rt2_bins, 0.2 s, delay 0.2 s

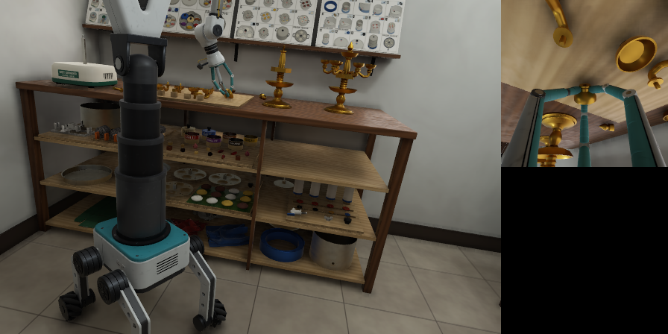R 195 -600 837, -17 -41 -89, 61 -76 23, 11, tips 0 -15 199, 14 9 198, -4 2 199. Base. Camera -877 544 1016, 58 -75 -33, -76 -64 10

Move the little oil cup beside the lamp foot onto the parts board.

0 128 128 128 128 128 128 236 128 126 128 131 129 129 126 130 129 128 128 128
